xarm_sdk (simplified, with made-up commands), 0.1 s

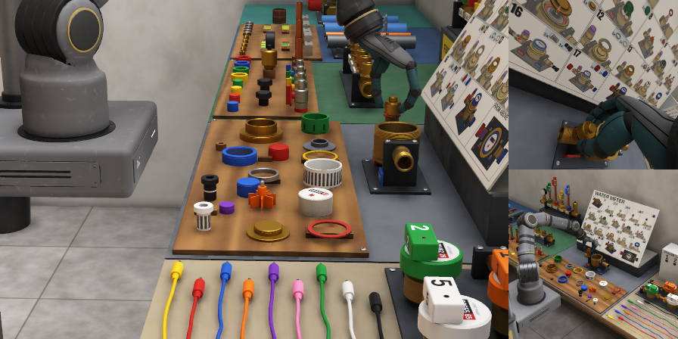R 571 64 924, -3 1 -100, 86 -50 -3, 28, tips 12 18 104, 20 58 105, 4 59 105. Base. Camera 389 -1261 1264, -3 95 -32, 100 3 0
arm.set_servo_cartesian([571.4, 64.3, 923.5, -178.4, 0.3, 59.8])
arm.set_gripper_position(299)
arm.move_thumb(12.2, 17.7, 104.4)
arm.move_index(19.8, 58.2, 105.0)
arm.move_middle(4.5, 59.1, 104.8)
base.move(0.0, 0.0, 0.0)

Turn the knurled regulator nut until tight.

arm.set_servo_cartesian([571.3, 65.5, 927.0, -179.3, 0.0, 93.8])
arm.set_gripper_position(308)
arm.move_thumb(12.2, 18.7, 104.4)
arm.move_index(19.8, 60.2, 105.0)
arm.move_middle(5.3, 60.1, 104.8)
base.move(-0.2, 0.0, 0.0)
